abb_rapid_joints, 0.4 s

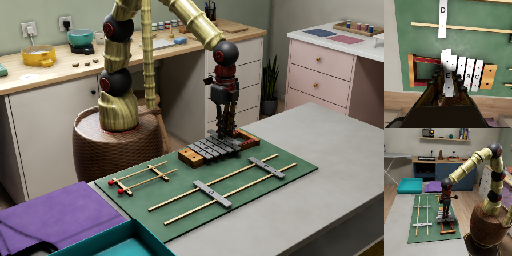R joints -16 10 11 105 0 53 9, 529 142 82, 0 0 -100, 12 -99 0, 21. Torso joints 30. Base. Camera 1610 -793 789, -72 54 -44, 60 80 -1
MoveAbsJ [-16.0,10.0,11.2,105.5,-0.2,53.2,9.3], vmax, fine, tool0;
g_MoveTo 21.0;
Set_torso [30.4];
Set_base [0.0,0.0,0.0];

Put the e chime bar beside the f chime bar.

MoveAbsJ [-20.6,10.7,11.8,105.2,0.6,52.1,20.2], vmax, fine, tool0;
g_MoveTo 13.2;
Set_base [0.0,0.1,0.0];
